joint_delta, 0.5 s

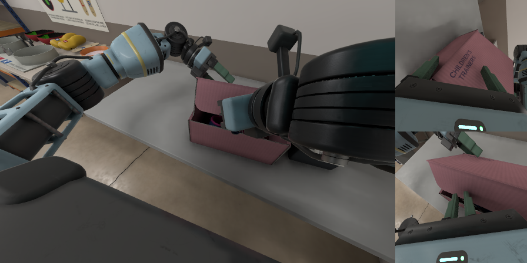R joints 132 23 -80 129 -121 79 73, 454 37 183, 62 45 -65, 59 -81 0, 14. L joints 118 32 -78 66 -45 69 -12, 636 85 135, -5 -85 -53, -60 -40 69, 100. Torso joints 330. Base. Camera 210 26 385, 59 22 -77, 34 -94 0

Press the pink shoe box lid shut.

R464488459523428519553501 L480515523528484499396500 B500500500
